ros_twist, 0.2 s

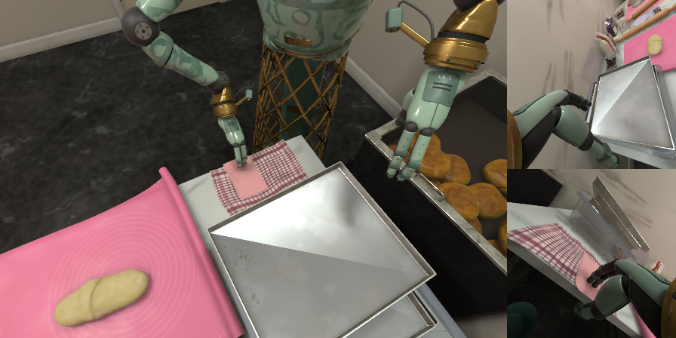R 276 -93 708, 19 13 -97, 80 56 23, 40, tips 13 14 105, 18 67 105, 4 68 105. L 376 210 1016, 0 0 -100, -100 0 0, 81, tips 13 10 103, 18 -89 104, 3 -90 105. Camera 682 93 1355, -50 -18 -85, -32 95 -1

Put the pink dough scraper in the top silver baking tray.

right_twist: {linear: {x: -0.035, y: -0.038, z: -0.016}, angular: {x: 0.40, y: -0.57, z: 0.00}}
right_gripper: {position: 0.035}
right_thumb: {thumb_x: 0.001, thumb_y: 0.017, thumb_z: -0.002}
right_index: {index_x: 0.000, index_y: -0.005, index_z: 0.000}
right_middle: {middle_x: 0.000, middle_y: 0.006, middle_z: 0.000}
left_twist: {linear: {x: 0.000, y: 0.000, z: 0.000}, angular: {x: 0.00, y: 0.00, z: 0.00}}
left_gripper: {position: 0.081}
left_thumb: {thumb_x: 0.000, thumb_y: 0.000, thumb_z: 0.000}
left_index: {index_x: 0.000, index_y: 0.000, index_z: 0.000}
left_middle: {middle_x: 0.000, middle_y: 0.000, middle_z: 0.000}
